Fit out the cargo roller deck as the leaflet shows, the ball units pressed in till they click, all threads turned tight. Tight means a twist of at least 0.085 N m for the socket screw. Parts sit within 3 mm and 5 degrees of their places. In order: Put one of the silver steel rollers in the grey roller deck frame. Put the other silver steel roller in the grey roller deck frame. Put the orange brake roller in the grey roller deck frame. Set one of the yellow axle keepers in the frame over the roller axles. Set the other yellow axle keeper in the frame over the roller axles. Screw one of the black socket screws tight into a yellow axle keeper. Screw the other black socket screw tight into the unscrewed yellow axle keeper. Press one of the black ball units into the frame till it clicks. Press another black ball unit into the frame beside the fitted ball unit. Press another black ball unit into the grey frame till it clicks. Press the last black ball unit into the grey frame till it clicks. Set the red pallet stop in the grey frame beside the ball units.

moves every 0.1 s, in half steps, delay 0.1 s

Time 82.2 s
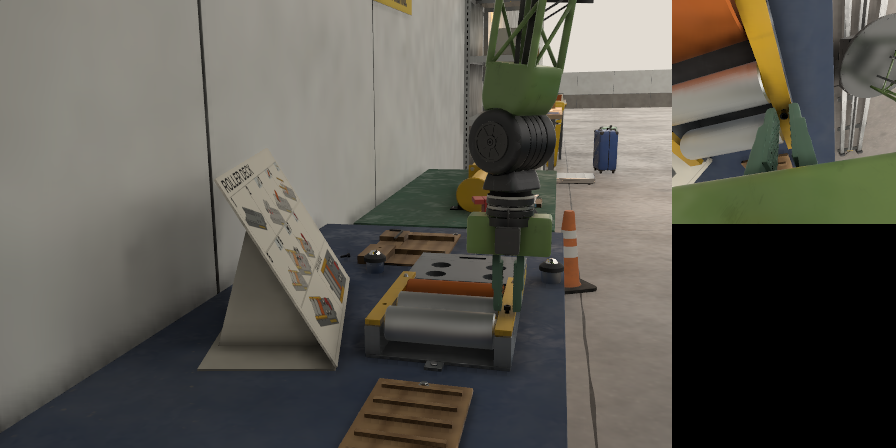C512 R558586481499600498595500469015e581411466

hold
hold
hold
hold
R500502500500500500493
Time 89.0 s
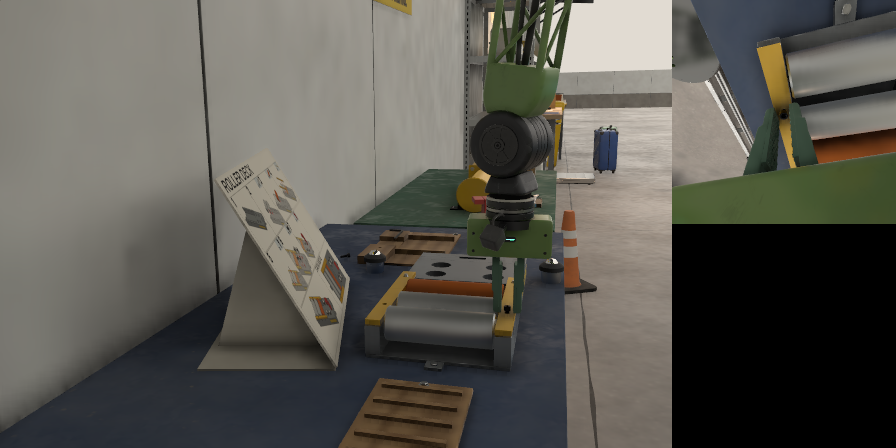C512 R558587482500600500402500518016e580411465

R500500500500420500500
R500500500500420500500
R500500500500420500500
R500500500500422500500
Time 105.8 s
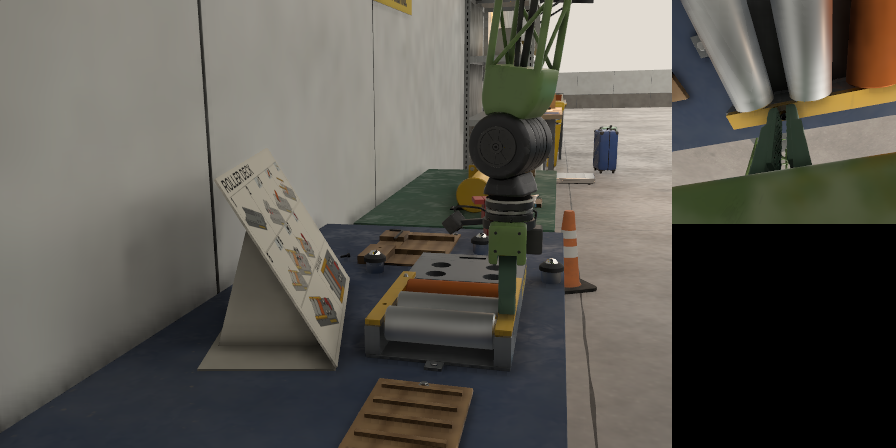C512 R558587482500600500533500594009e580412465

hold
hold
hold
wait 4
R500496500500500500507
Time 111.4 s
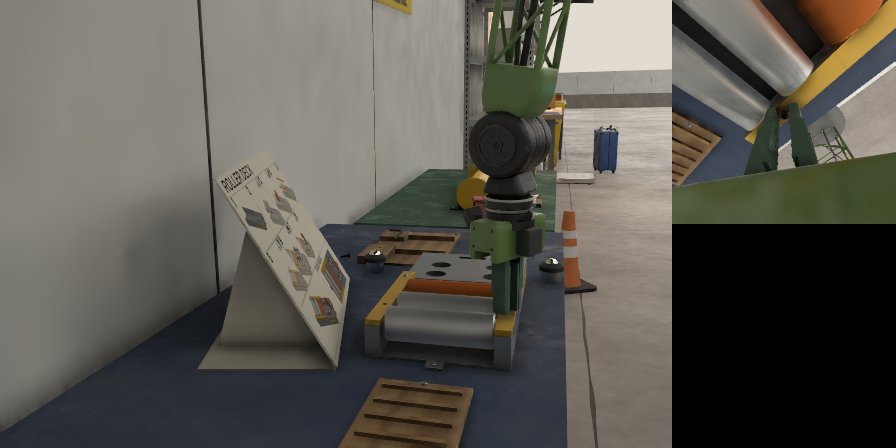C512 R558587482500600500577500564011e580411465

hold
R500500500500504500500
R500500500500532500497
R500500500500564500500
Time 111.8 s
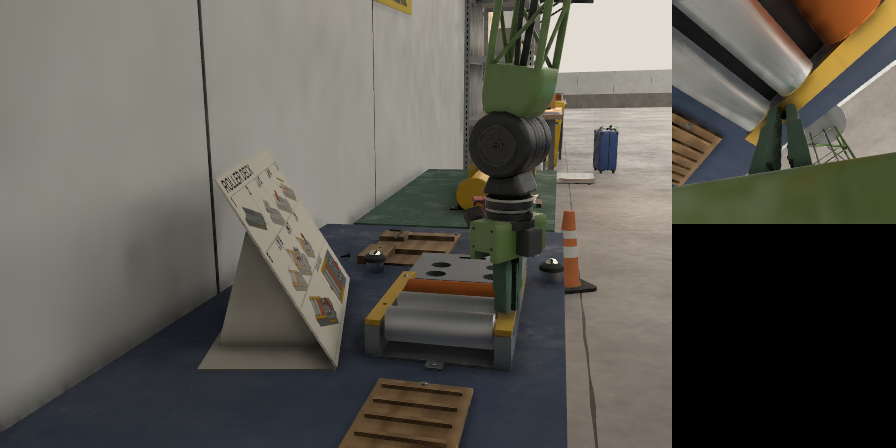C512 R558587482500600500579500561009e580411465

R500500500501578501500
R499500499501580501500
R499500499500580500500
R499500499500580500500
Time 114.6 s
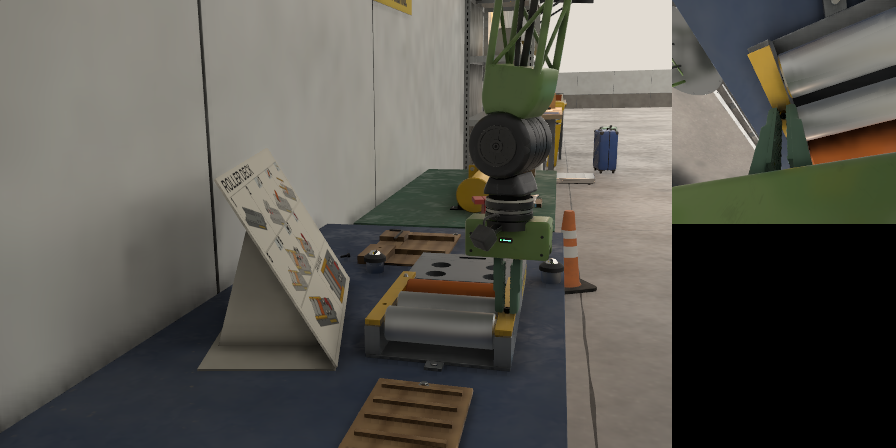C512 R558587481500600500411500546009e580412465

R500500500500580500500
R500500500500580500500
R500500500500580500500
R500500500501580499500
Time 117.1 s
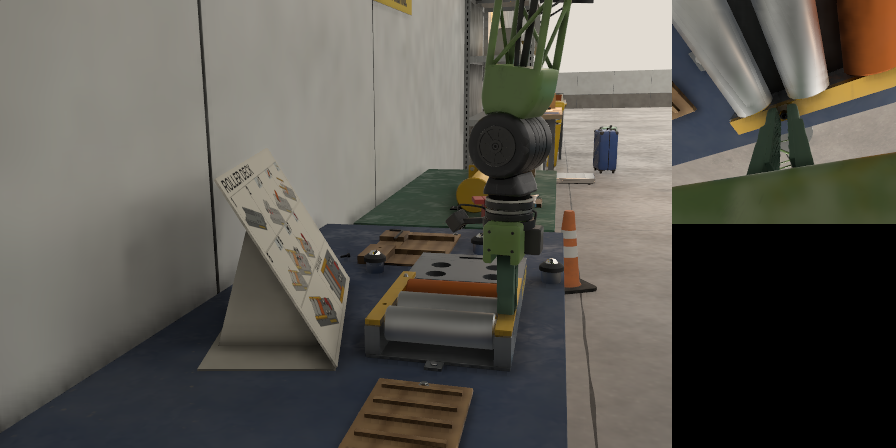C512 R558587482500600500541500591016e580412465

R500500500500488500500
R500500500500456500500
R500502500500430500500
R500502500500420500500
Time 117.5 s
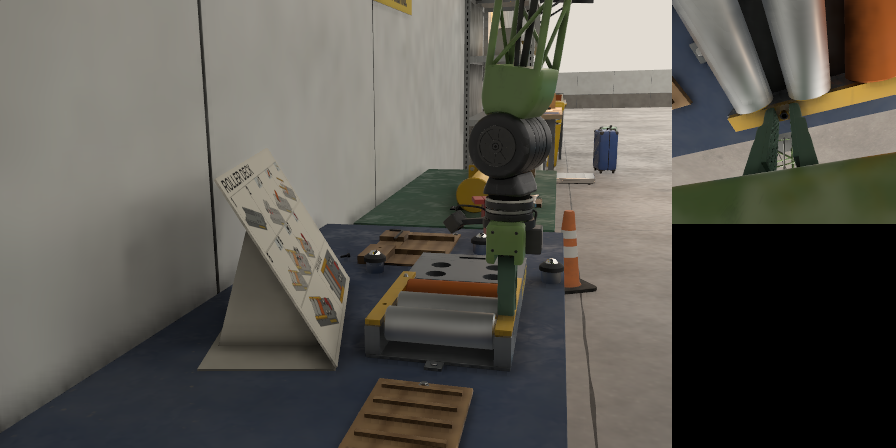C512 R558587482500600500527500596016e580412465

R500500500500420500500
R500500500500420500500
R500500500500420500500
R500500500500420500500
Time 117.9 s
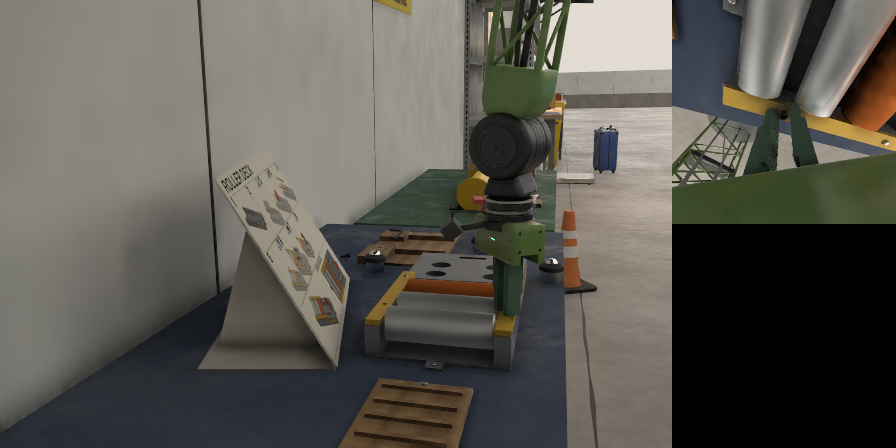C512 R558587482500600500466500594016e579412465

R500500500500420500500
R500500500500420500500
R500500500500420500500
R500500500500420500500
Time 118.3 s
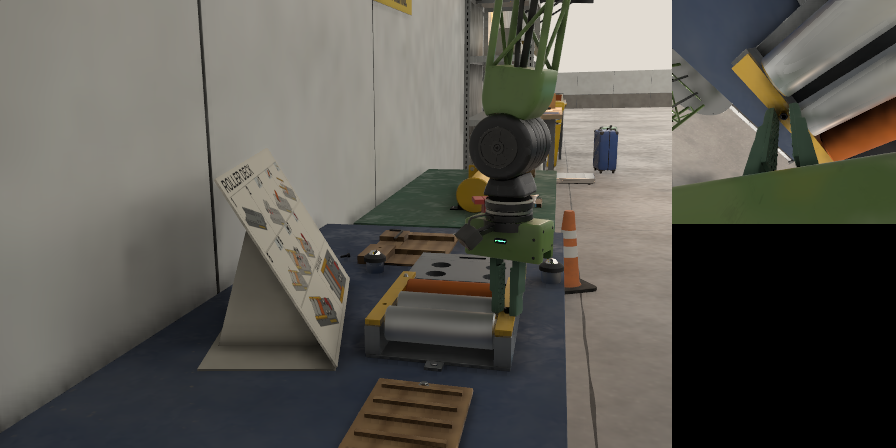C512 R558587482500600500414500551016e579412465

R500500500500420500500
R500500500500420500500
R500500500500420500500
R500500500500420500500
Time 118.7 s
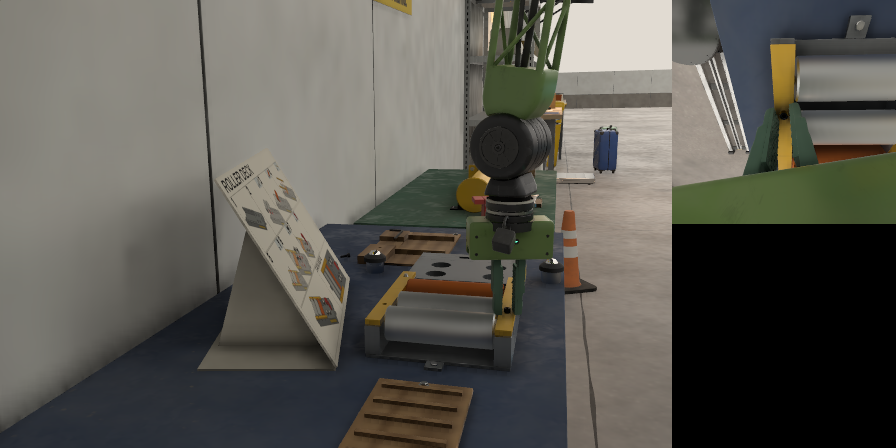C512 R558587481500600501400500499016e579412465

R500500500500420500500
R500500500499420499500
R500500500499420499500
R500500500500420500500
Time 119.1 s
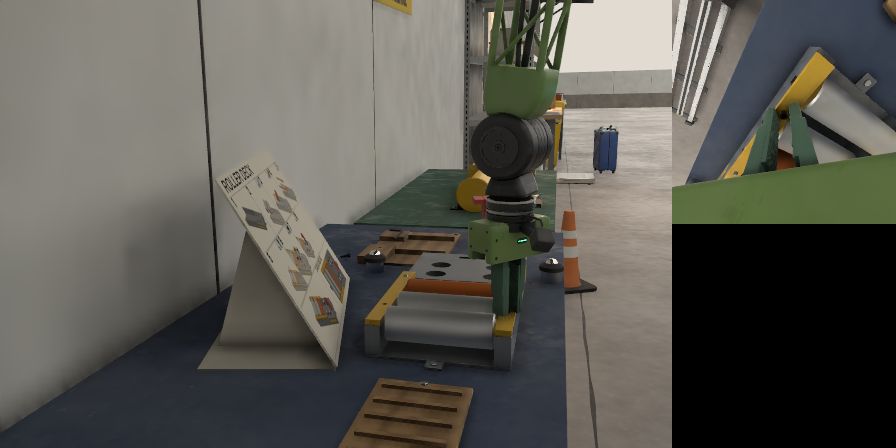C512 R558587481500600500419500442016e579412465

R500500500500420500500
R500500500500420500500
R500500500500420500500
R500500500500420500500
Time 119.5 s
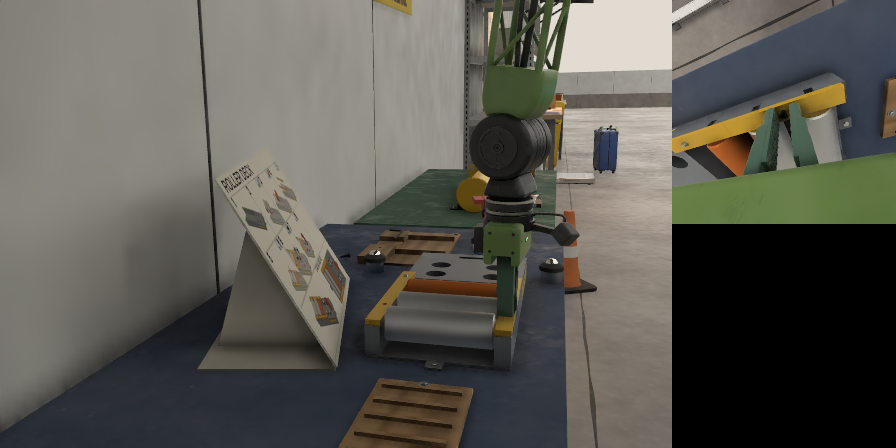C512 R558587481500600500467500406016e580412465

R499500501500420500500
R500500500500420500500
R500500500500422500500
R500500500500422500500
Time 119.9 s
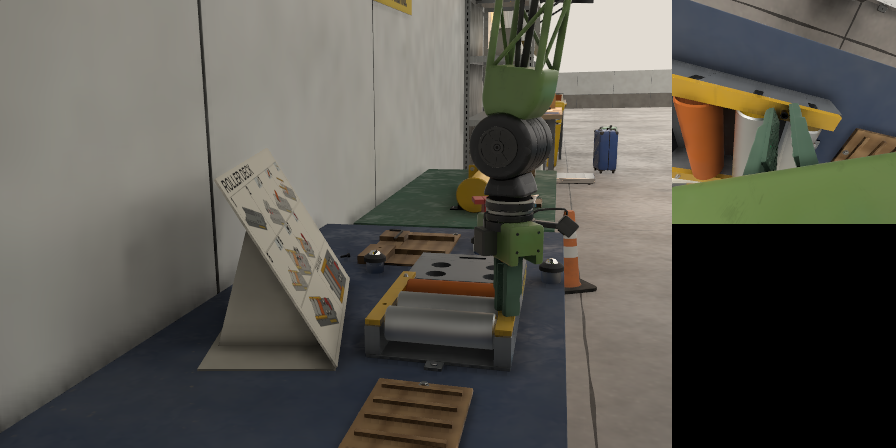C512 R558587481500600500535500406016e580412465

R500500500500422500500
R500500500500420500500
R500500500500420500500
R500500500500420500500
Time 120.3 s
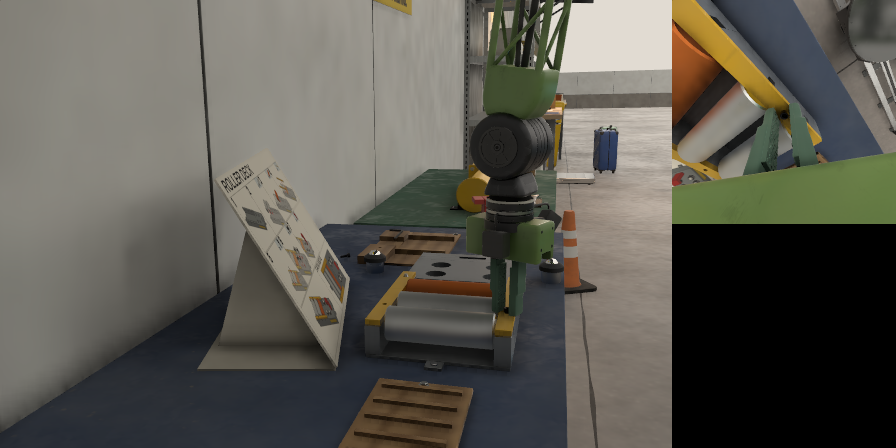C512 R558587482500600500578500437016e580412465

R500500500500420500500
R500500500500420500500
R500500500500420500500
R500500500500420500500
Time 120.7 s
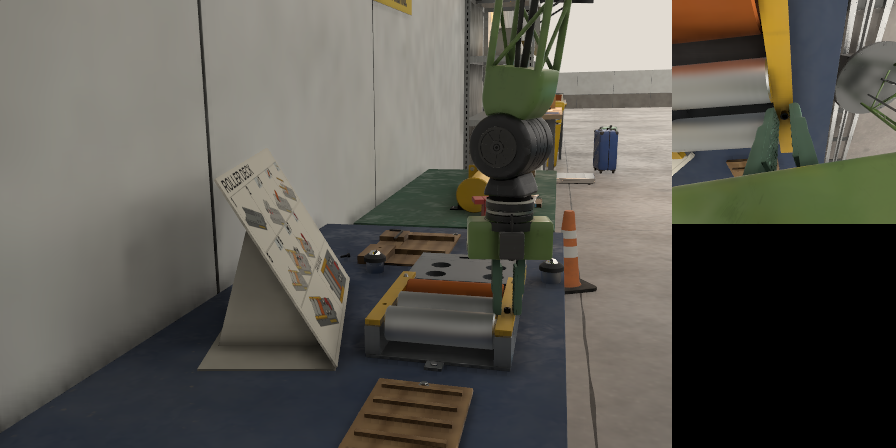C512 R558587482500600500600500493016e580412465

R500500500500420500500
R500500500500420500500
R500500500500436500500
R500500500500468500500
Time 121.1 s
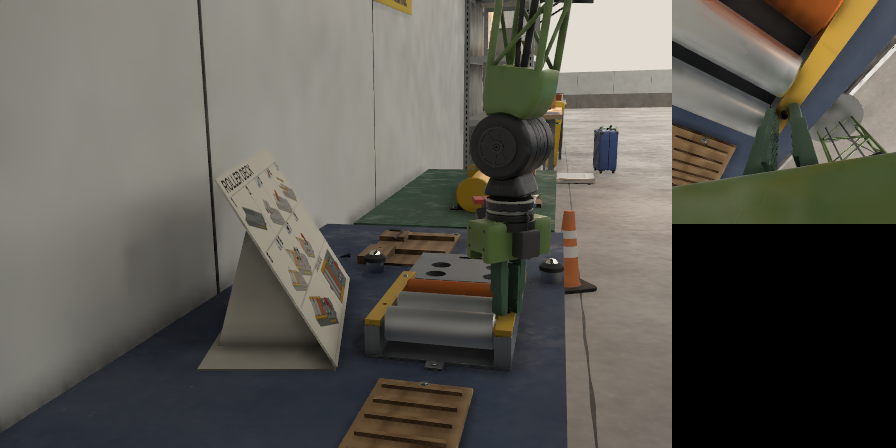C512 R558587482500600500585500552016e580412465

hold
hold
R500500500500500500492
hold
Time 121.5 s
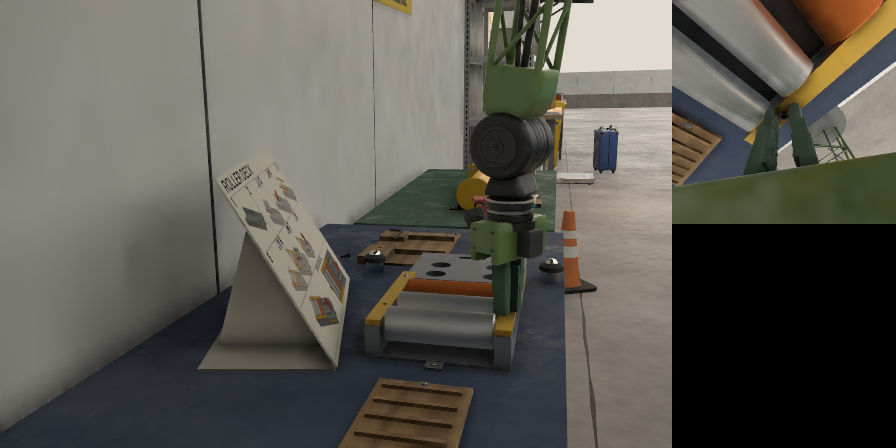C512 R558587482500600500577500564016e580412465

hold
hold
R500500500500500500497
hold
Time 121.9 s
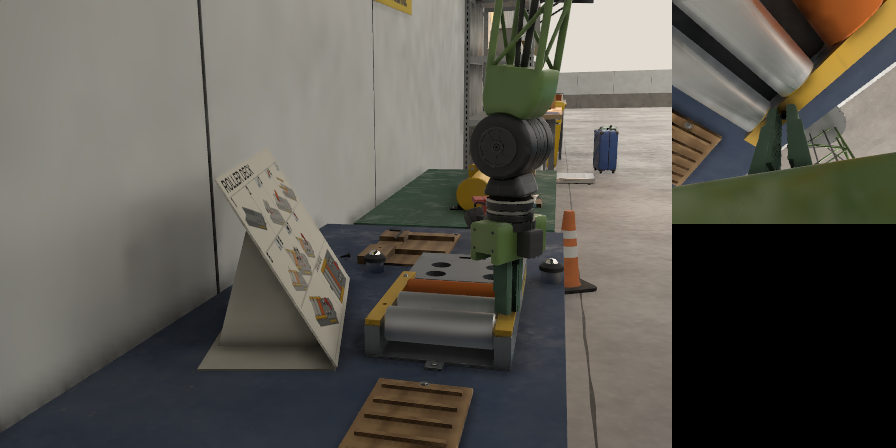C512 R558587482500600500577500564009e580412465

R500500500500516500500
R500500500500548500500
R500500500500572500500
R500500500500580500500
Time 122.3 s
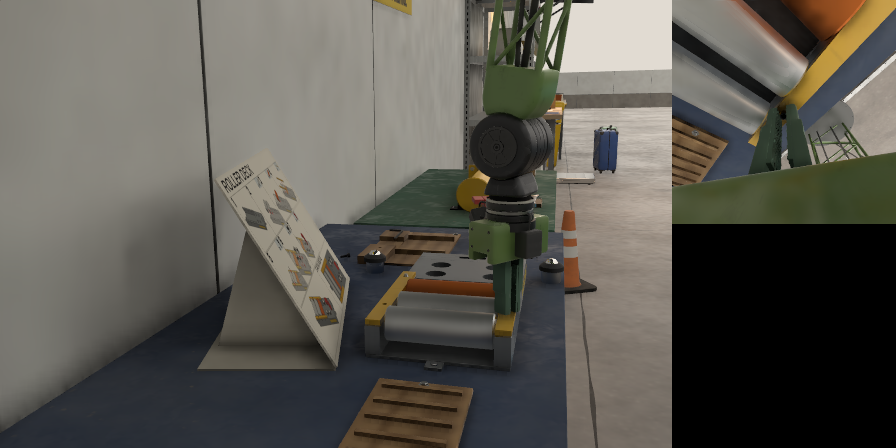C512 R558587482500600500590500543009e580412465

R500500500500580500500
R500500500500580500500
R500500500500580500500
R500500500500580500500
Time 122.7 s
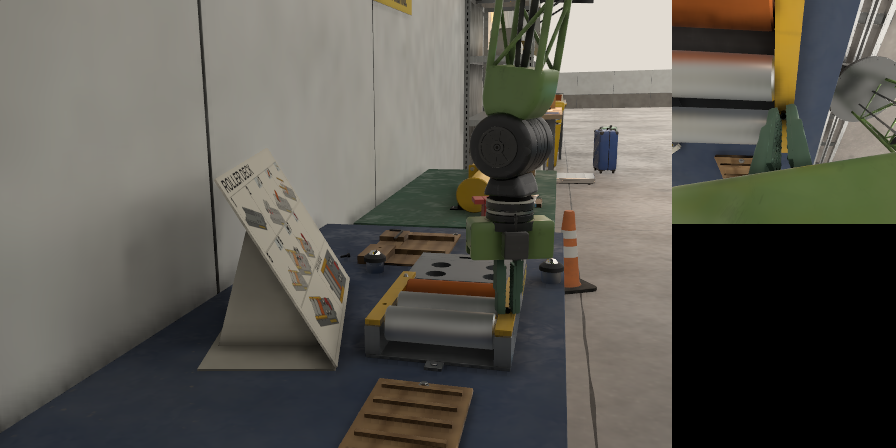C512 R558587482500600500600500491009e580412465

R500500500500580500500
R500500500500580500500
R500500500500580500500
R500500500500580500500
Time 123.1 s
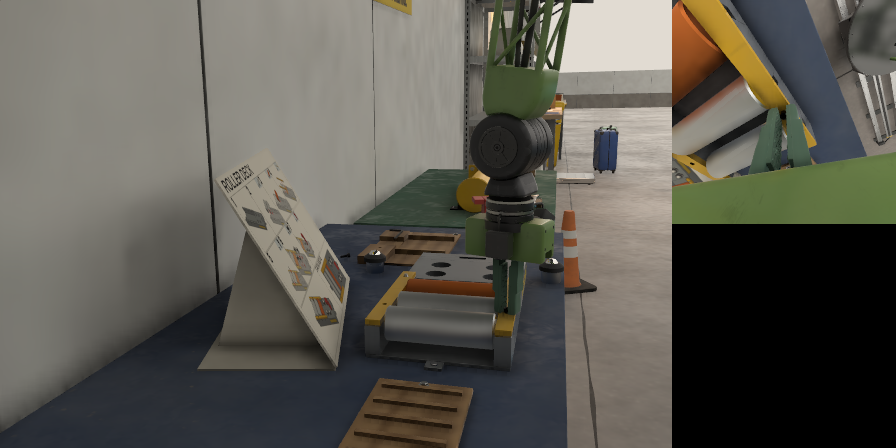C512 R558587482500600500576500435009e580412465

R500500500500578500500
R500500500500578500500
R500500500500578500500
R500500500500576500500
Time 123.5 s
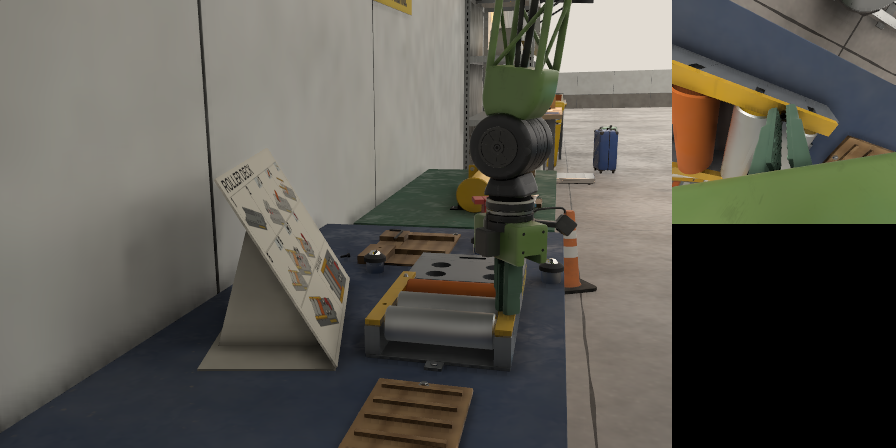C512 R558587482500600500518500402009e580412465

R499500501500576500500
R499500501500578500500
R499500501500580500500
R499500501500580500500
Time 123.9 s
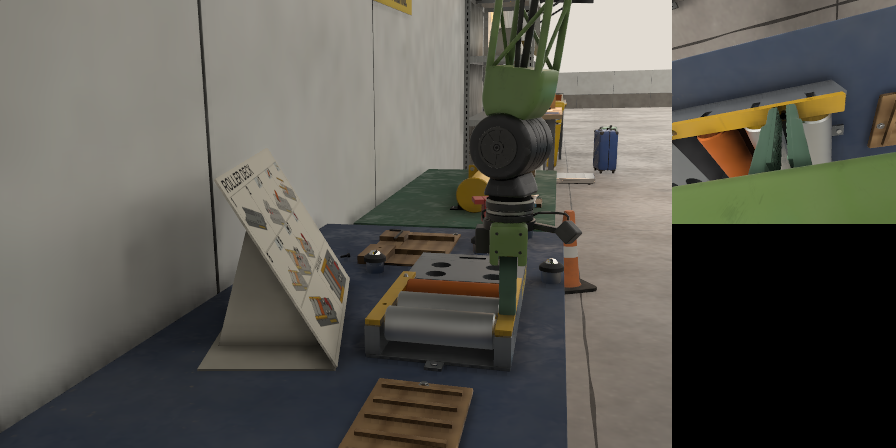C512 R558587481500600500460500408009e580412465

R499500501500580500500
R499498501501580501500
R499498501501580501500
R500498500500580500500
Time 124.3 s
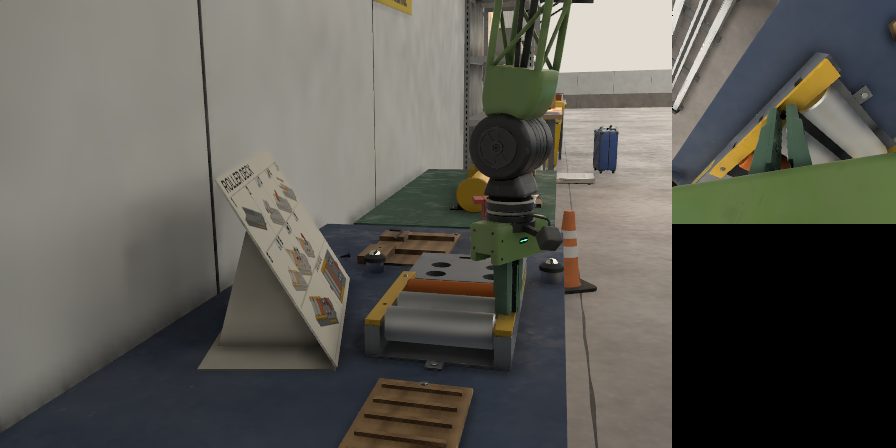C512 R558587481500600500419500442009e580412465

R500500500500582500500
R500498500500582500500
R500498500500580500500
R500498500500580500500
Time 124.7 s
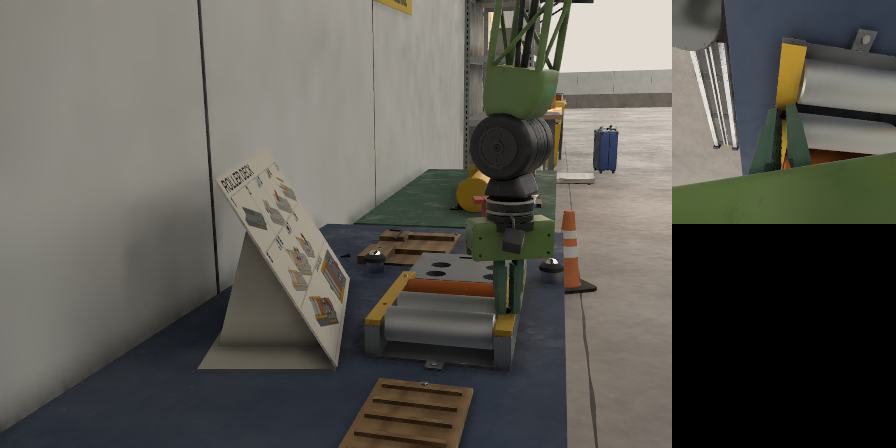C512 R558587481500600500400500501009e580412465

R500498500500580500500
R500498500500580500500
R500498500500580500500
R500498500500580500500
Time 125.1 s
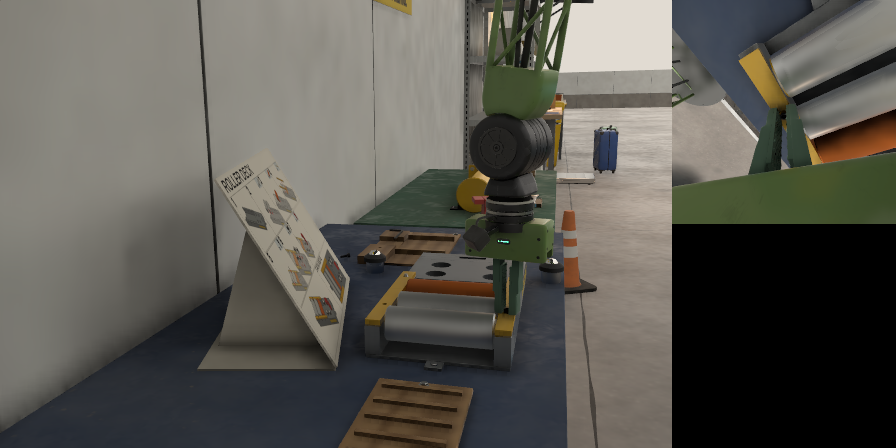C512 R558588481500600500423500564009e580412465

R500498500500580500500
R500498500500580500500
R500498500500580500500
R500498500500580500500
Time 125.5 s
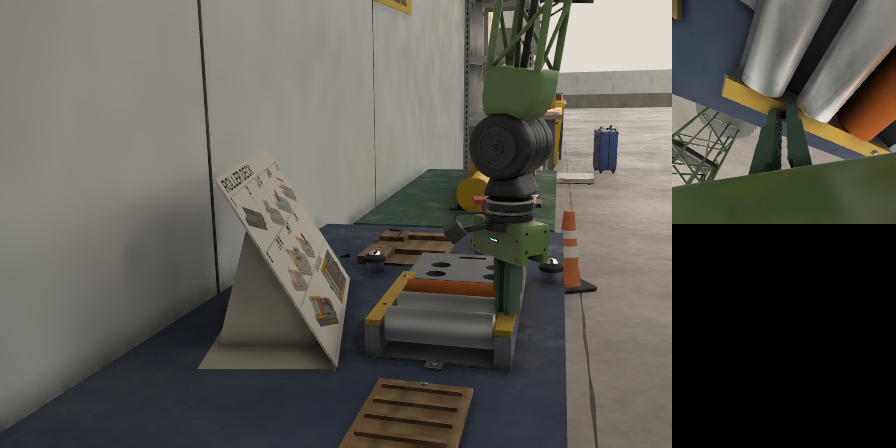C512 R558588481500600500467500594009e580412465

R500498500500580500500
R500498500500580500500
R500498500500564500500
R500498500500532500500
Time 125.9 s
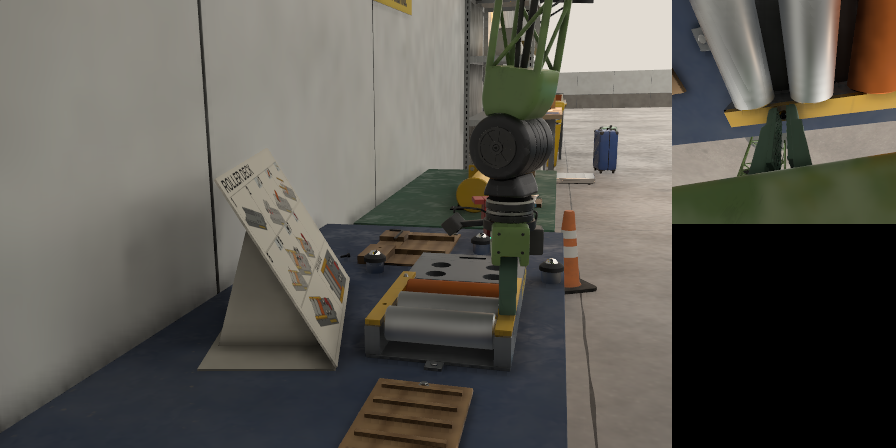C512 R558588481500600500528500596009e580412465

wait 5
R500496500
hold
hold
R500496500500500500507
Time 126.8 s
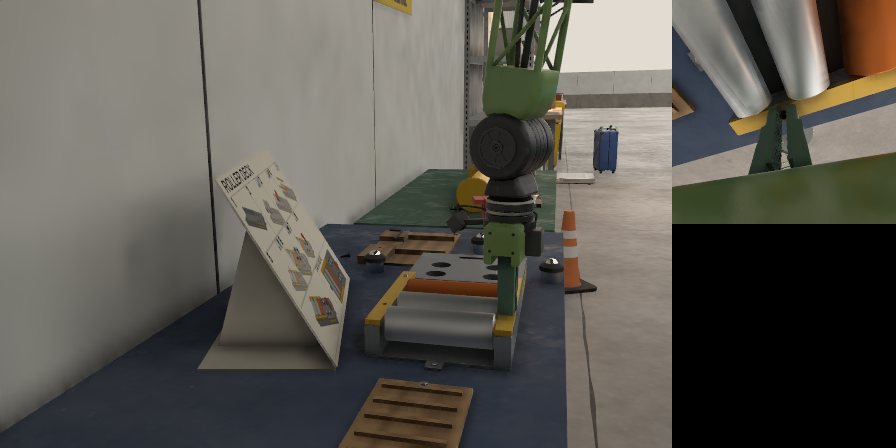C512 R558588481500600500541500591009e580412465

hold
hold
hold
R500502500500484500500
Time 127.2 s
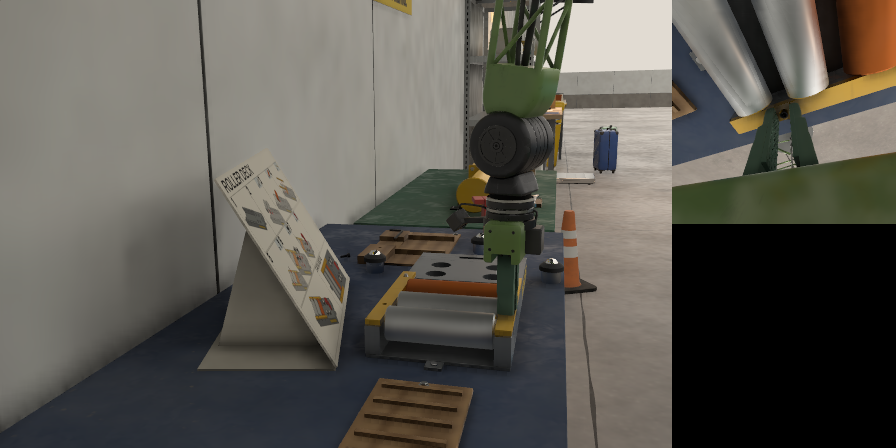C512 R558587482500600500541500591016e580411465

R500500500500452500500
R500500500500428500500
R500500500500420500500
R500500500500418500500
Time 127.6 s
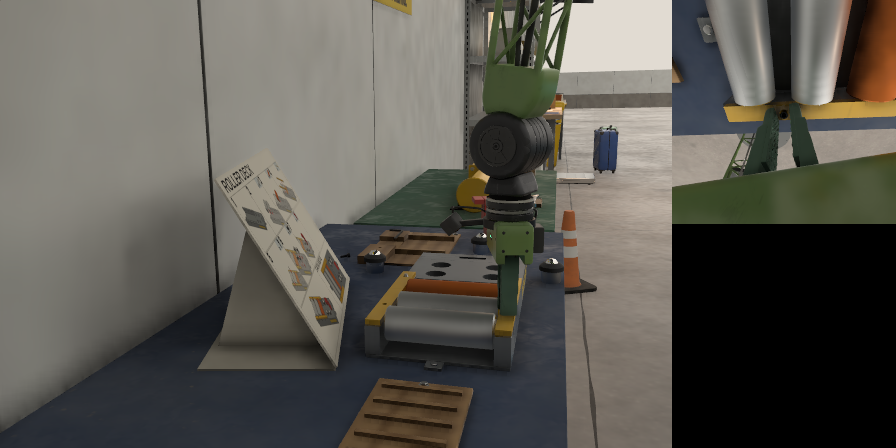C512 R558587482500600500502500600016e580412465

R500500500500418500500
R500500500500420500500
R500500500500420500500
R500500500500418500500
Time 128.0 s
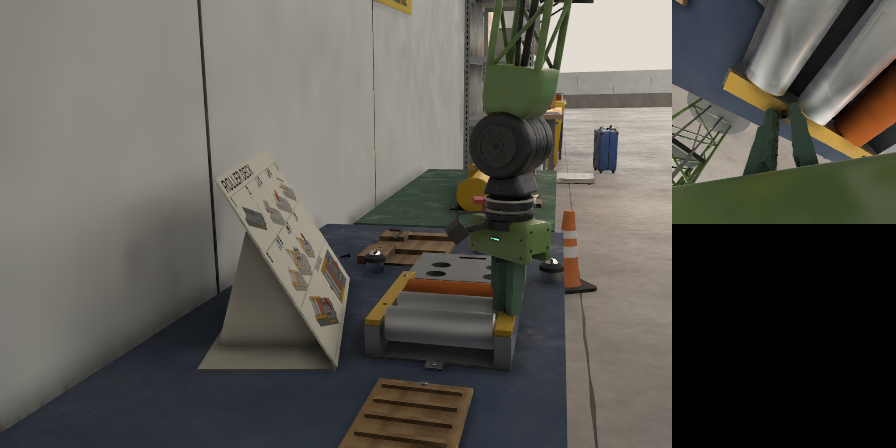C512 R558587482500600500444500583016e580412465

R500500500500418500500
R500500500500418500500
R500500500500418500500
R500500500500420500500
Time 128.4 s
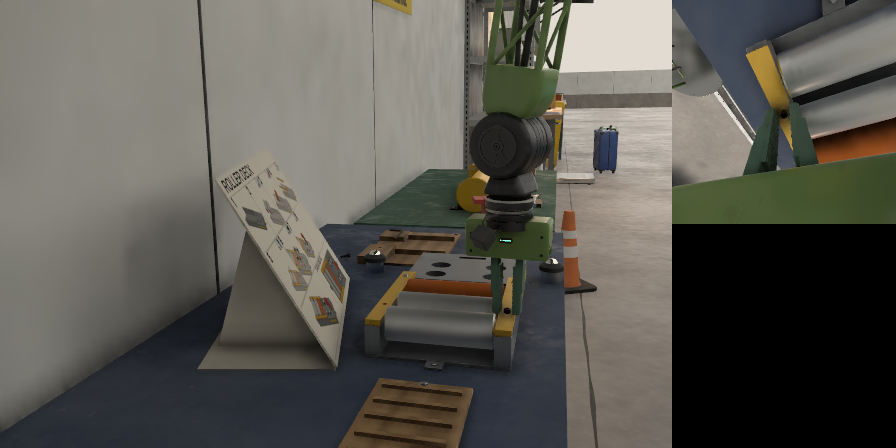C512 R558587482500600500406500533016e580412465

R500500500500420500500
R500500500500420500500
R500500500500422500500
R500500500500422500500
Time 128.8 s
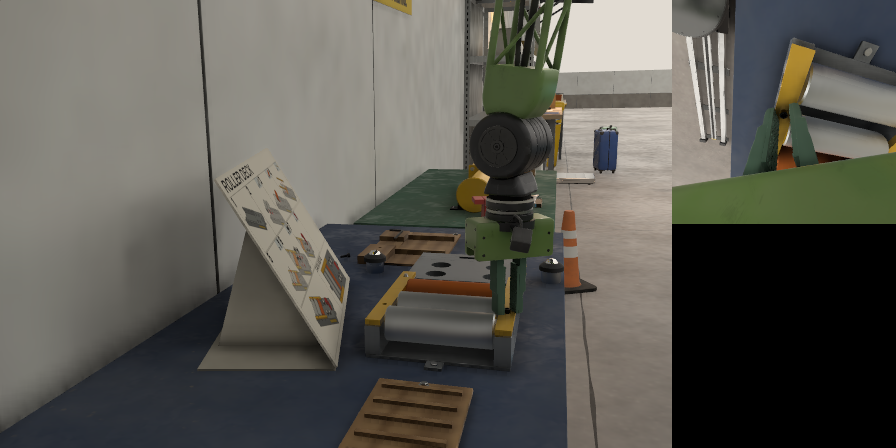C512 R558587482500600500406500466016e580412465

R500500500500422500500
R500500500500422500500
R500500500500422500500
R500500500500422500500
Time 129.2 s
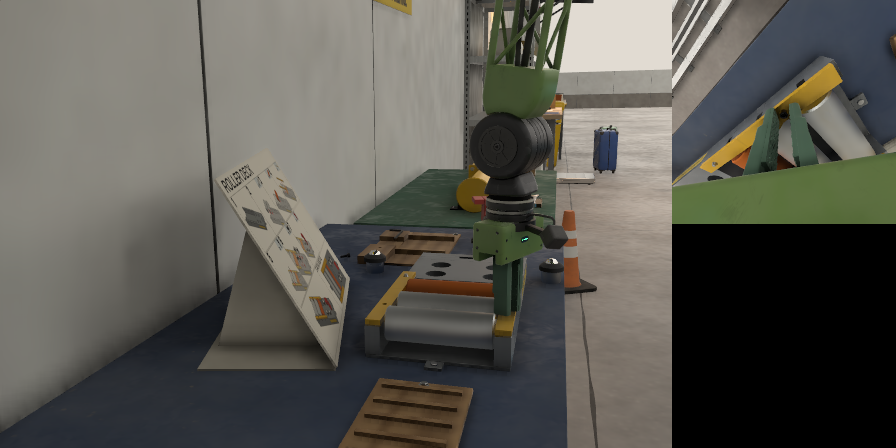C512 R558587482500600500436500423016e580412465

R500500500500422500500
R500500500500422500500
R500500500500422500500
R500500500500420500500
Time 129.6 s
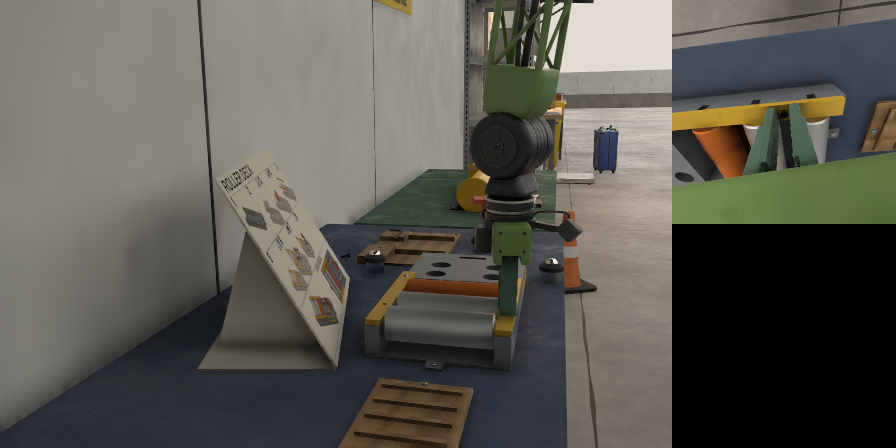C512 R558587482500600500498500400016e580412465

R500500500500420500500
R500500500500426500500
R500500500500452500500
hold
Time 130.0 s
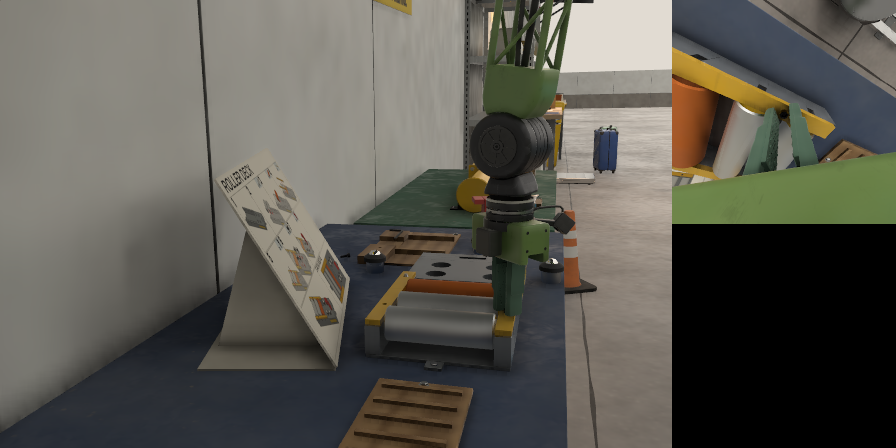C512 R558587482500600500545500411016e580412465

hold
R499500501500500500484
hold
R500500500
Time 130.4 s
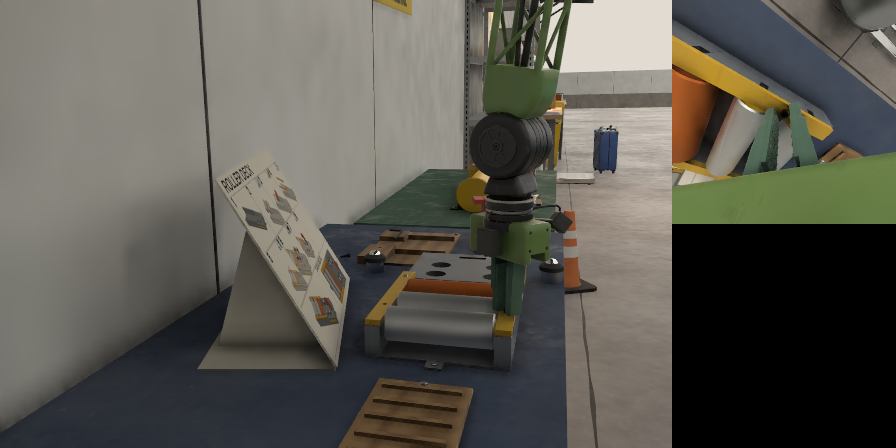C512 R557587482500600500548500412014e580412465

hold
hold
hold
R499498501500504500500
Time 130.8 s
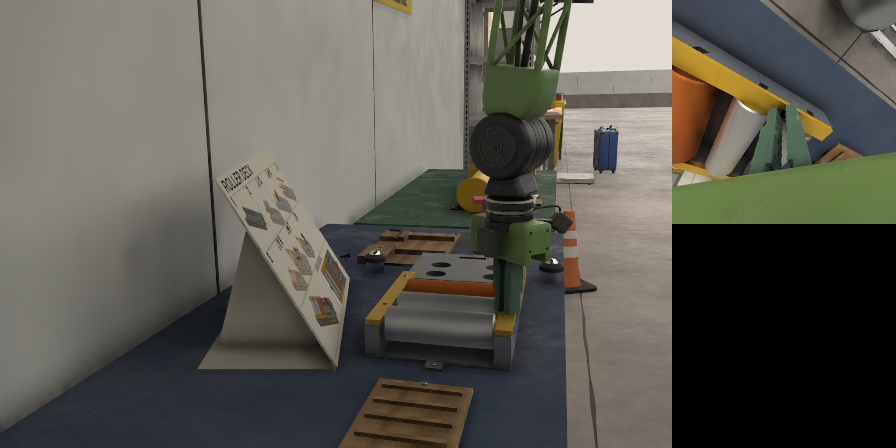C512 R558587481500600500548500412008e580412465

R499498501500530500500
R499498501500560500500
R499498501500576500500
R499498501500580500500
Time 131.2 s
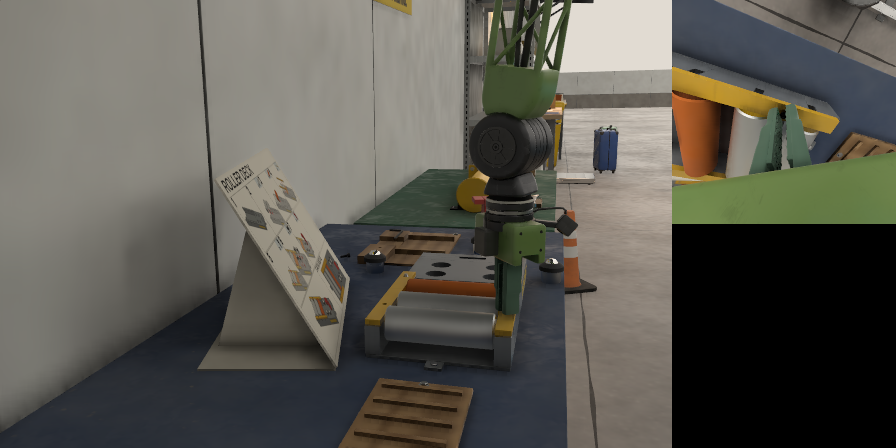C512 R558587481500600500520500402008e580412465

R499498501500578500500
R500498500500578500500
R500498500500580500500
R500498500501580499500
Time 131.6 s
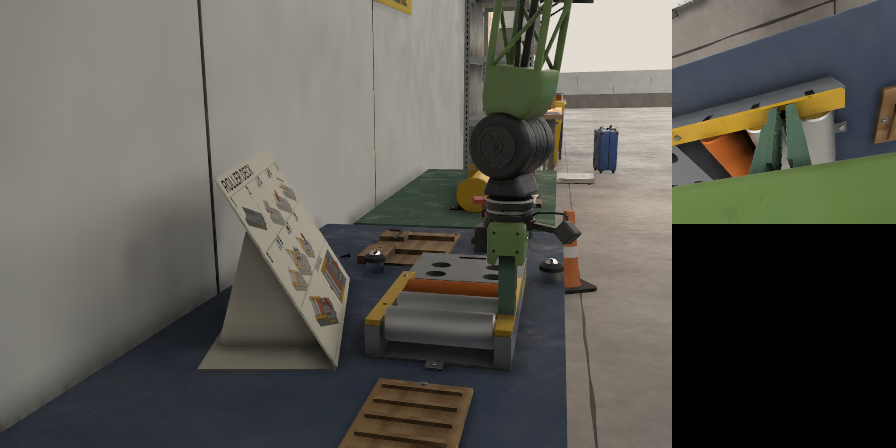C512 R558587481500600500461500408008e580412465

R500498500501578499500
R500498500500582500500
R500498500500582500500
R500498500500580500500
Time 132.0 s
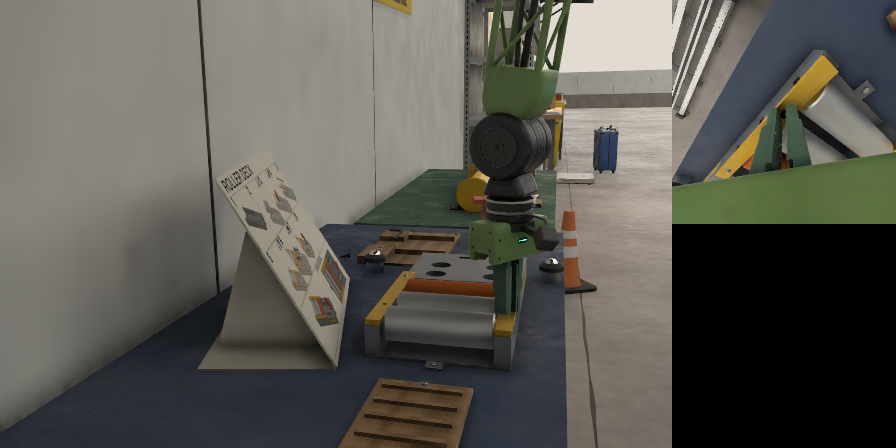C512 R558587482501600500411500454008e580412465

R500498500500580500500
R500498500500580500500
R500498500501580501500
R500498500500582500500
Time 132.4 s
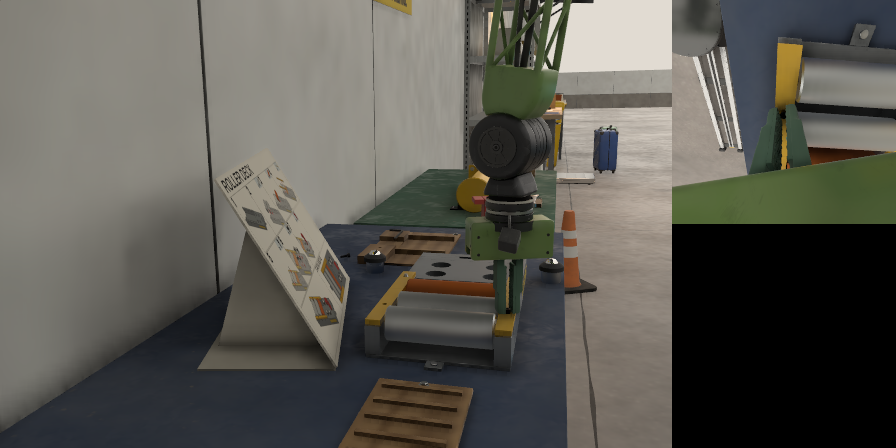C512 R558587482500600500400500506008e580412465

R500498500500582500500
R500498500500580500500
R500498500500580500500
R500498500500580500500
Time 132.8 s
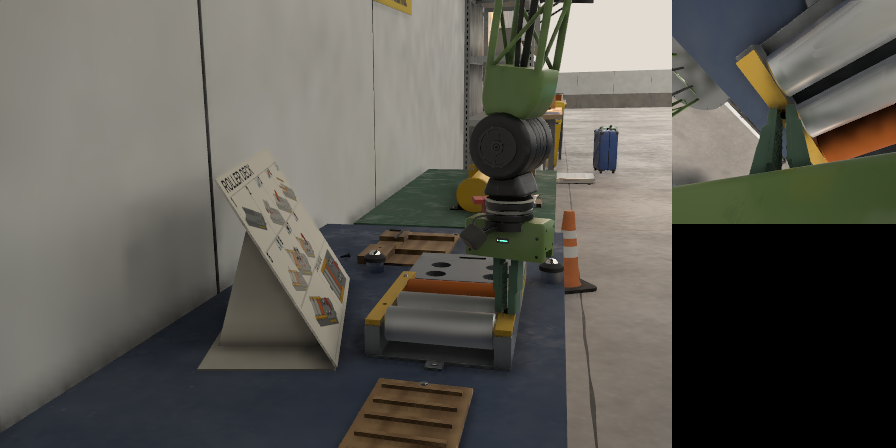C512 R558587482500600500422500563008e580412465

R499498501500580500500
R499498501500582500500
R499498501500582500500
R499498501500570500500
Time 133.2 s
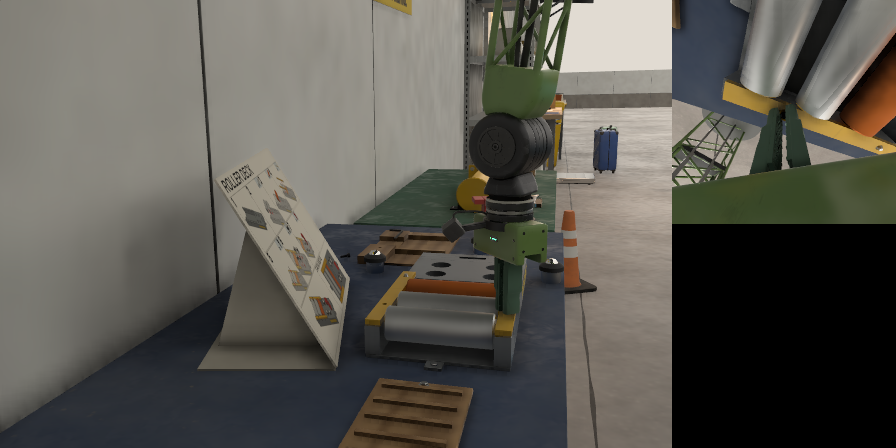C512 R558587481500600499474501596008e580412465

R499498501500540500500
hold
hold
R499498501503534500500
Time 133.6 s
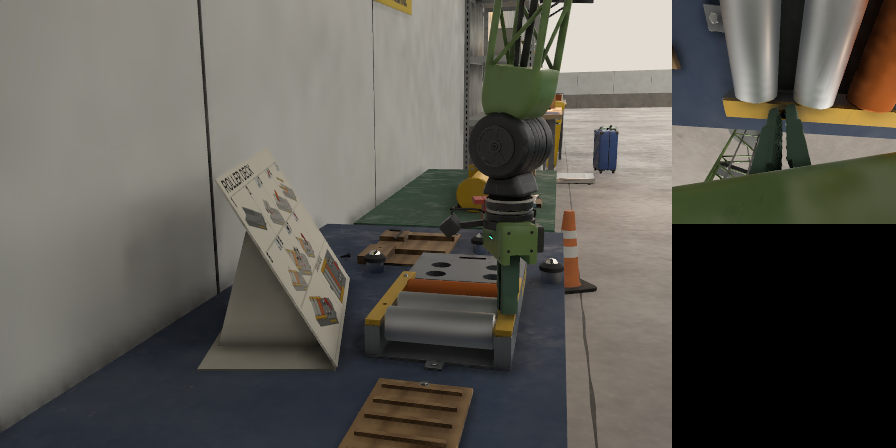C512 R558587481500600499498501600008e580412465

R499498501503568500500
R500500500500570500500
R500500500500538500500
hold
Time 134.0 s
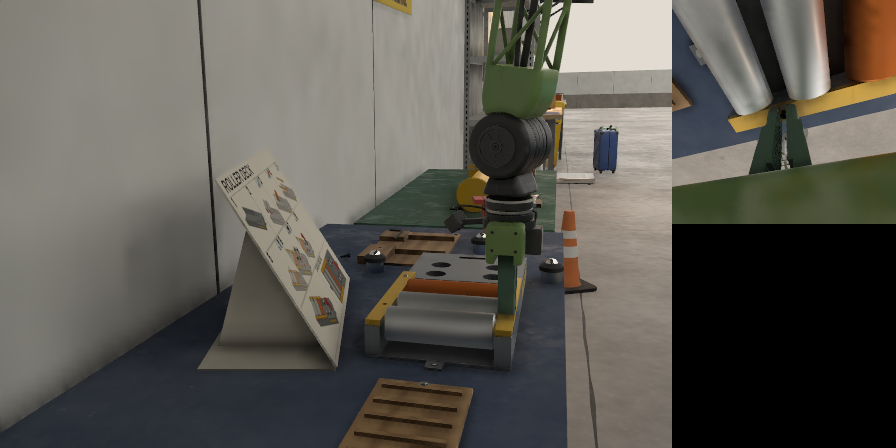C512 R558587482500600500538500593009e580412465

hold
R500500500500500500510
R500500500500500500507
R500500500
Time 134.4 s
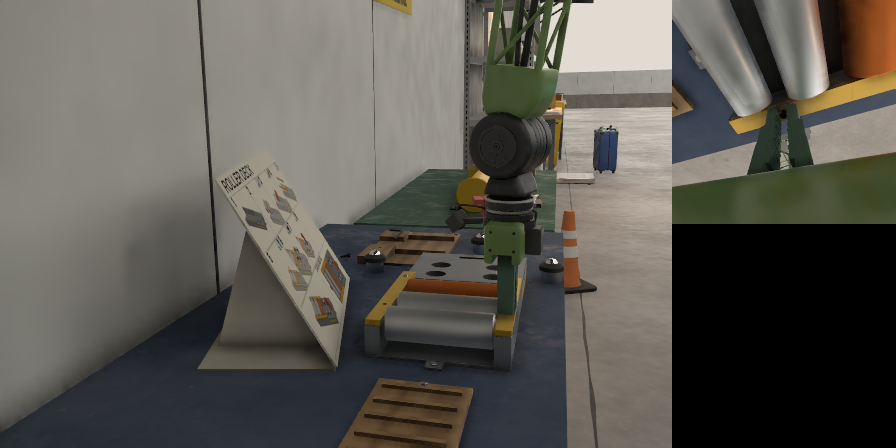C512 R558587482500600500539500592016e580412465

hold
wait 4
R500502500
hold
hold
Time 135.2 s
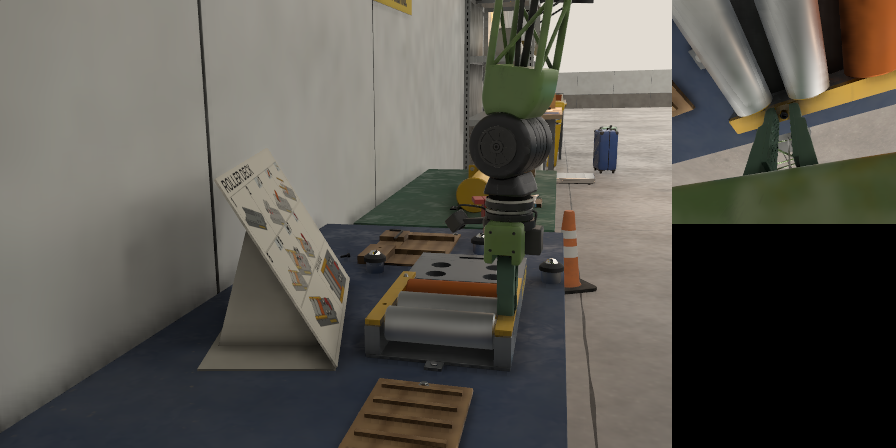C512 R558587482500600500539500592016e580412465

hold
R498480504
R495462515
R485462546497500503500
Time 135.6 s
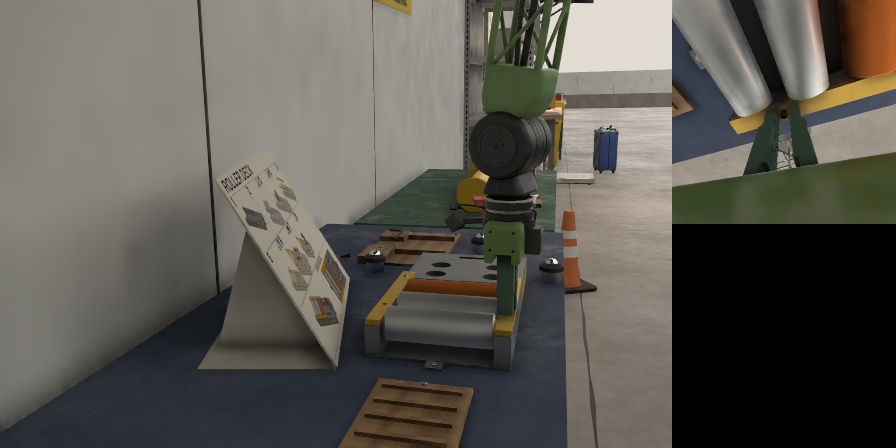C512 R557586482500600500539500592016e581411464

R470474579496500504504
R464486597494500505500
R464490597495500507500
R462496600495500510500
